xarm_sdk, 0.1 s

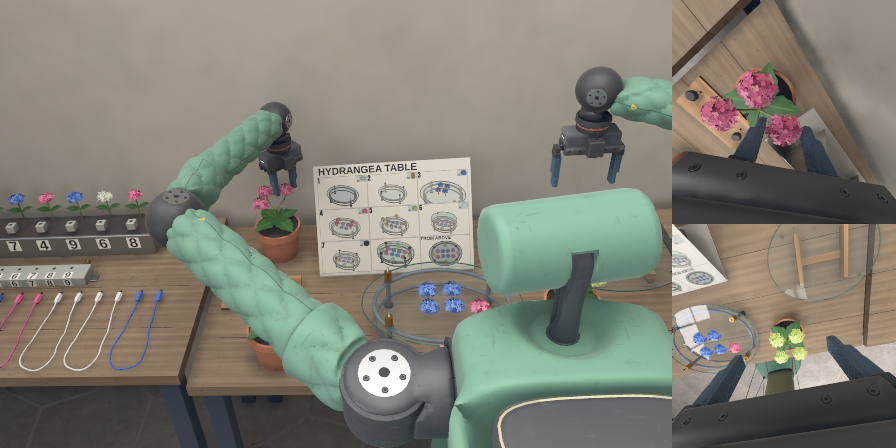R 632 -213 382, 0 0 -100, 0 -100 0, 110. L 935 477 207, 0 0 -100, 64 -77 0, 47. Camera -555 257 1168, 80 5 -59, 1 -100 -7
right.set_servo_cartesian([631.9, -213.4, 381.8, 179.8, 0.1, 0.0])
right.set_gripper_position(850)
left.set_servo_cartesian([935.2, 476.8, 206.9, 180.0, 0.3, 39.7])
left.set_gripper_position(361)

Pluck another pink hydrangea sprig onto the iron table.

right.set_servo_cartesian([631.5, -213.7, 382.0, 179.9, 0.0, 0.0])
left.set_servo_cartesian([931.7, 473.4, 233.8, 180.0, 0.3, 39.7])
left.set_gripper_position(343)
